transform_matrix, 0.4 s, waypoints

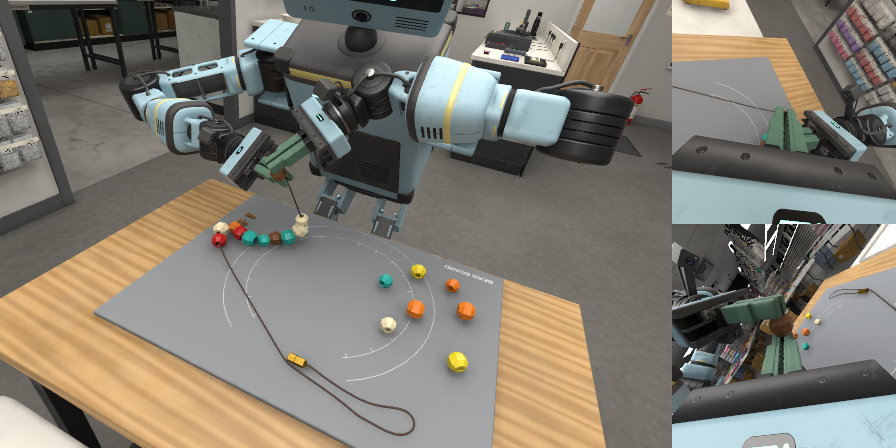R 445 3 161, 28 96 1, 74 -21 -64, 4. L 472 0 198, 56 -57 -60, -55 -80 24, 4. Base. Camera 961 307 475, -78 -29 -56, -42 90 11
right matrix: 0.612 0.738 0.284 0.445 -0.188 -0.213 0.959 0.003 0.768 -0.640 0.009 0.161; gripper: 0.004
left matrix: 0.614 -0.554 0.562 0.472 -0.193 -0.796 -0.574 0.000 0.765 0.243 -0.596 0.198; gripper: 0.004
base: 0.000 0.000 0.000

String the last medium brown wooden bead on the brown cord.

right matrix: 0.612 0.738 0.284 0.445 -0.189 -0.213 0.959 0.003 0.768 -0.640 0.009 0.161; gripper: 0.044
left matrix: 0.615 -0.554 0.561 0.472 -0.194 -0.796 -0.573 0.000 0.764 0.243 -0.597 0.198; gripper: 0.000
